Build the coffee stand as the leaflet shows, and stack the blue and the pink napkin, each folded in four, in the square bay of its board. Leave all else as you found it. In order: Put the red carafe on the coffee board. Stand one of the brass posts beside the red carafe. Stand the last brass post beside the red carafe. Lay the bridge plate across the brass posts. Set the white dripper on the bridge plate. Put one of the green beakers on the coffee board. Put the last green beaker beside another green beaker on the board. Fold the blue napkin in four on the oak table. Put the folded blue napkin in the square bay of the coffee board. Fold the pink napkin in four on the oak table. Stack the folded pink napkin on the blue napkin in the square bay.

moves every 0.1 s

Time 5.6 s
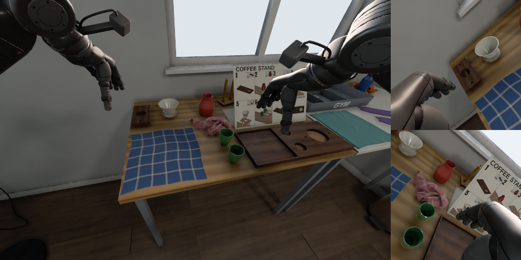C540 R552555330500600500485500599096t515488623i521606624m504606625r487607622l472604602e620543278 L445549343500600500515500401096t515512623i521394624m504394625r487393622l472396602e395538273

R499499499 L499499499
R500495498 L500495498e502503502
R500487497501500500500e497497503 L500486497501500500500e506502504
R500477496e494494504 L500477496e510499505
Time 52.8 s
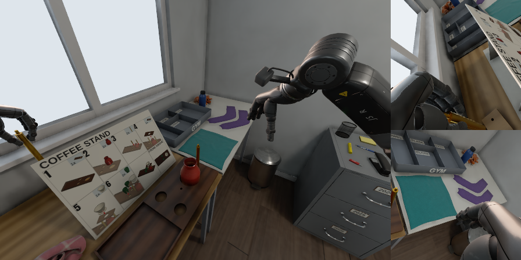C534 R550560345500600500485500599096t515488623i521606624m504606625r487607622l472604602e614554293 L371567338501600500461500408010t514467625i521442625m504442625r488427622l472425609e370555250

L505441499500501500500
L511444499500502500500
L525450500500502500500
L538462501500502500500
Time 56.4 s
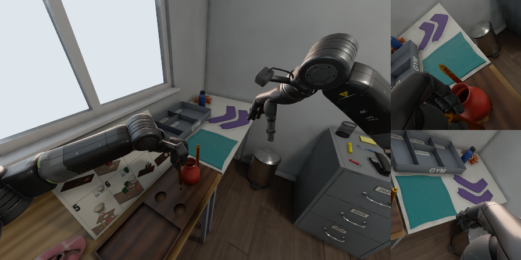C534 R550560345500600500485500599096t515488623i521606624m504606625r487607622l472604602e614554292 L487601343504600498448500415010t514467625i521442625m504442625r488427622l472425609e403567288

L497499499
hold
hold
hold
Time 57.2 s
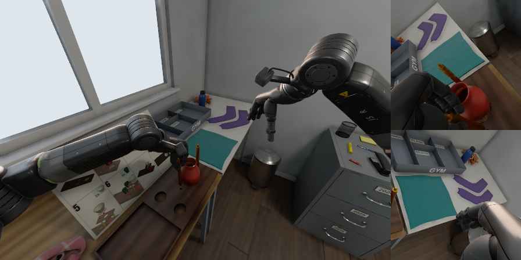C534 R550560345500600500485500599096t515488623i521606624m504606625r487607622l472604602e614554292 L487601343504600496447499415010t514467625i521442625m504442625r488427622l472425609e403567288

L500498498499500500500
hold
hold
hold
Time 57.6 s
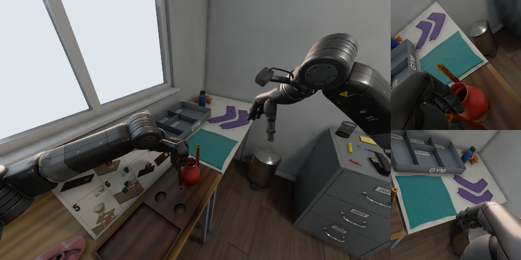C534 R550560345500600500485500599096t515488623i521606624m504606625r487607622l472604602e614554292 L487601343504600495447498415010t514467625i521442625m504442625r488427622l472425609e403567288

L500499499
L500501499
L500502500
L499503500e499499500
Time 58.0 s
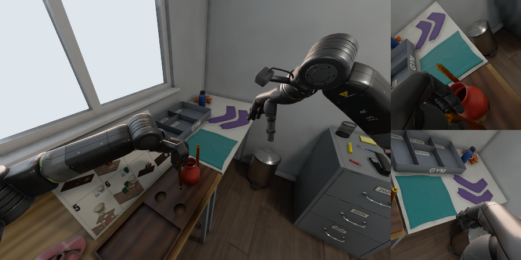C534 R550560345500600500485500599096t515488623i521606624m504606625r487607622l472604602e614554292 L488602343504600495447498415010t514467625i521442625m504442625r488427622l472425609e403568289

L499504499
L499504499
L499504499
L499504499
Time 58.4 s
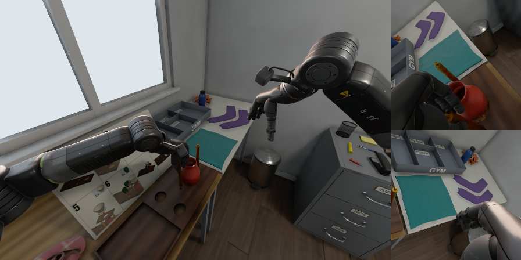C534 R550560345500600500485500599096t515488623i521606624m504606625r487607622l472604602e614554292 L488603343504600495447498415010t514467625i521442625m504442625r488427622l472425609e403568288

L499505499
L500505499
L499504499
L499502499
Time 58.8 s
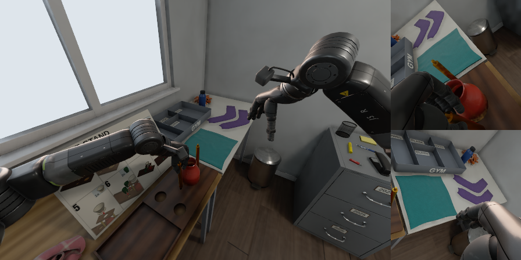C534 R550560345500600500485500599096t515488623i521606624m504606625r487607622l472604602e614554292 L488606343504600495447498415010t514467625i521442625m504442625r488427622l472425609e403569288

L499502499
L499502499
L499502499
L499502499
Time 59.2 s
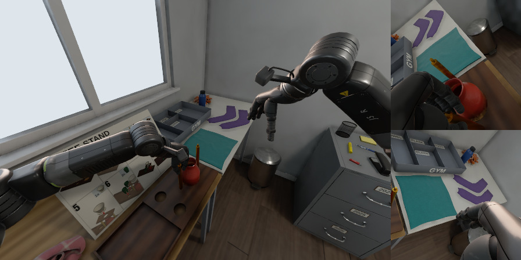C534 R550560345500600500485500599096t515488623i521606624m504606625r487607622l472604602e614554292 L488607343504600495447498415010t514467625i521442625m504442625r488427622l472425609e403570288

L499503499
L499504499
L500504499
L500503498
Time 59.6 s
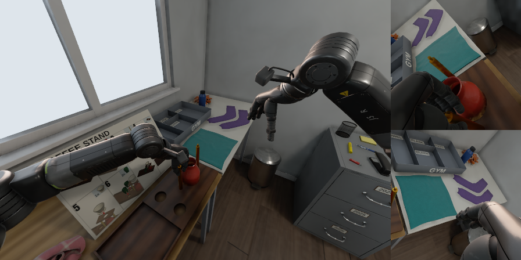C534 R550560345500600500485500599096t515488623i521606624m504606625r487607622l472604602e614554292 L487609343504600495447498415010t514467625i521442625m504442625r488427622l472425609e403571288

L500501498
hold
hold
Lt497510500i500496500m500496500
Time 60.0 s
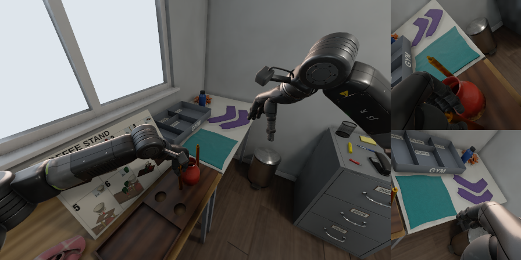C534 R550560345500600500485500599096t515488623i521606624m504606625r487607622l472604602e614554292 L488610343504600495447498415011t514468625i521442625m504443625r488427622l472425609e403571288

Lt498510500m501496500
L499500499t498510500i500496500m501496500
Lt498510499i500496500m500496499
Lt499504499i500496500m500496499
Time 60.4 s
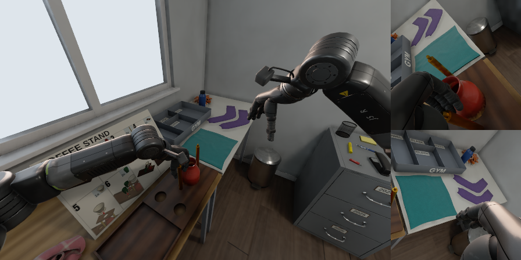C534 R550560345500600500485500599096t515488623i521606624m504606625r487607622l472604602e614554292 L488610343504600495447498415029t511481625i521436625m505437624r488427622l472425609e403571288

Lt499500499i500496500m499495500
Li500495500m499493501
Lt500498500i500495500m499493501
Li500495500
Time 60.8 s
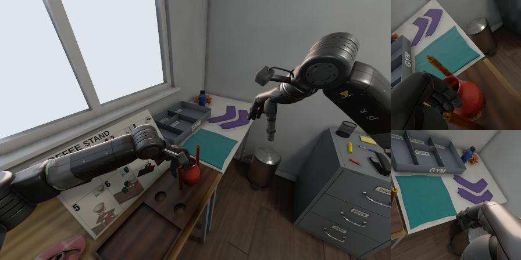C534 R550560345500600500485500599096t515488623i521606624m504606625r487607622l472604602e614554292 L488610343504600495447498415034t510479624i521430625m504429625r488427622l472425609e403571288

Lt500499500m500497501
hold
hold
L499486499t505499500i500501500m500501500r500501500l500501500
L499472499
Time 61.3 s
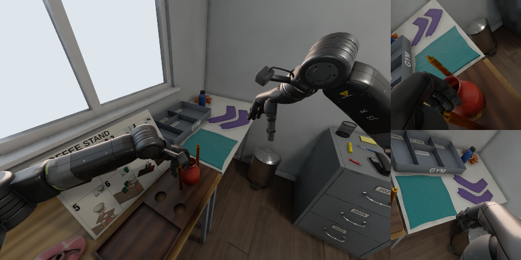C534 R550560345500600500485500599096t515488623i521606624m504606625r487607622l472604602e614554292 L488609343504600495447498415036t511479624i521428625m504428626r488427622l472425609e403571288

L497455497
L493450494e496472500
L479455485
L466468476
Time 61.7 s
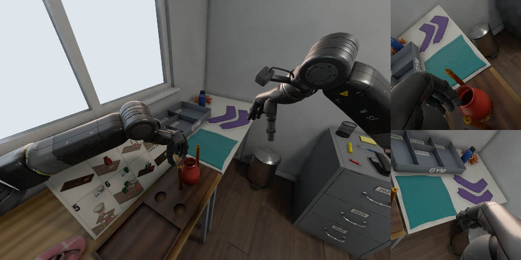C534 R550560345500600500485500599096t515488623i521606624m504606625r487607622l472604602e613554292 L484591341504600496447498415034t515478624i521429625m504428626r488428622l472426609e400561287

L455483469501500500500
L451493466
L450499465
L450500465
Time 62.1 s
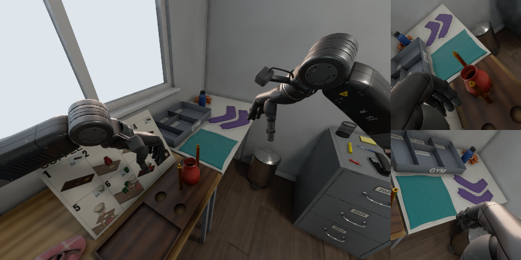C534 R550560345500600500485500599096t515488623i521606624m504606625r487607622l472604602e614554292 L469587330504600497447500415034t515478624i521429625m504428626r488428622l472426609e384561273

L451500466499500501500e463499451
L451501465
L451500465
L450500465500500500500
